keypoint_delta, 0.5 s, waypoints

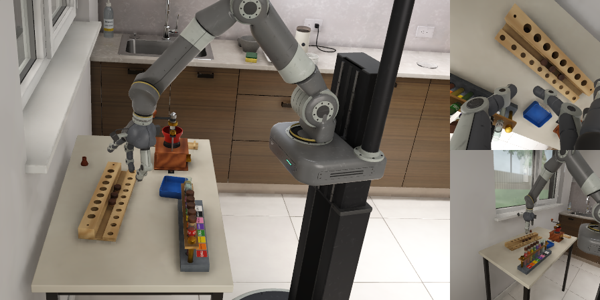R -207 881 1539, -10 99 2, -57 -8 82, 31, tips 0 -28 176, 30 125 157, 0 26 179, -30 124 157. Base. Camera 1059, 4 45 89, 100 -9 0

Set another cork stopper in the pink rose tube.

R427573522473501503528498530t500500500i500500500m500499500 B500500500
